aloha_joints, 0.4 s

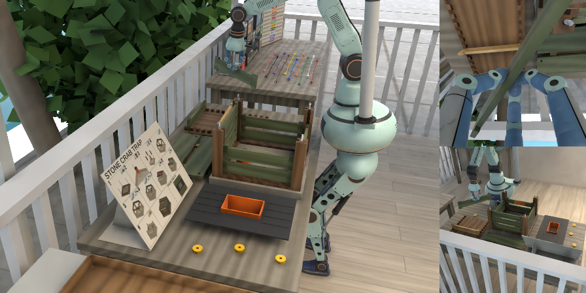R joints -9 19 91 -6 61 -43, 508 60 359, 5 -6 -100, 59 81 -2, 5, tips 0 -16 147, 8 6 144, -3 6 146. Torso joints 287. Base. Camera 71 1901 951, 23 -85 -47, -96 -27 3
[-0.152, 0.330, 1.594, -0.097, 1.058, -0.750, 0.04, 0.000, -0.016, 0.147, 0.008, 0.006, 0.144, -0.003, 0.006, 0.146, 0.287, 0.000, 0.000, 0.000]

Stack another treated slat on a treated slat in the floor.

[-0.328, 0.130, 1.904, -0.136, 0.994, -0.810, 0.00, 0.000, 0.001, 0.138, -0.005, -0.004, 0.134, 0.009, -0.010, 0.134, 0.287, 0.000, 0.000, 0.000]
